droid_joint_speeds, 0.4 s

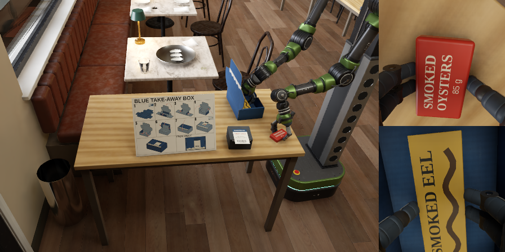R joints -29 23 55 -33 -49 -138, 595 -5 37, 0 -14 -99, -100 0 0, 50, tips 0 -34 146, 12 33 146, -12 33 146. L joints 1 9 71 -37 -96 -67, 484 294 18, 0 0 -100, -39 92 0, 53, tips 0 35 145, 12 -35 146, -12 -35 147. Torso joints 758. Base. Camera 1271 1470 1173, -17 -74 -65, -98 20 3

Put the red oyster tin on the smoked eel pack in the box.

[0.00, 0.00, 0.00, 0.00, 0.00, 0.00, 0.49, 0.000, -0.041, 0.003, 0.000, 0.038, 0.003, 0.000, 0.036, 0.003, 0.00, 0.00, 0.00, 0.00, 0.00, 0.00, 0.70, 0.000, 0.000, 0.000, 0.000, 0.000, 0.000, 0.000, 0.000, 0.000, 0.000, 0.000, 0.000, 0.000]
